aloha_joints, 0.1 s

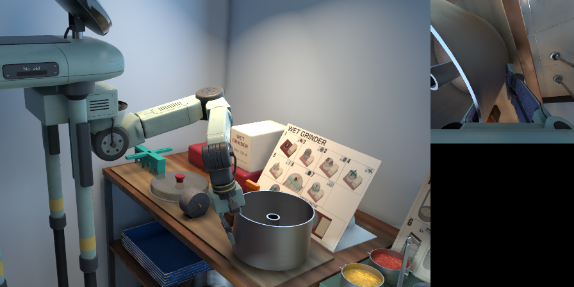R joints 3 104 91 126 94 86 -19, 444 -377 832, 24 -9 -97, -91 33 -26, 14. Torso joints 618. Base. Camera -265 -1237 1479, 56 76 -33, 82 -58 4
[0.045, 1.812, 1.595, 2.202, 1.641, 1.494, -0.336, 0.12, 0.618, 0.000, 0.000, 0.000]

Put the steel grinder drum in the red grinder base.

[0.050, 1.847, 1.583, 2.240, 1.680, 1.510, -0.383, 0.00, 0.618, 0.000, 0.000, 0.000]
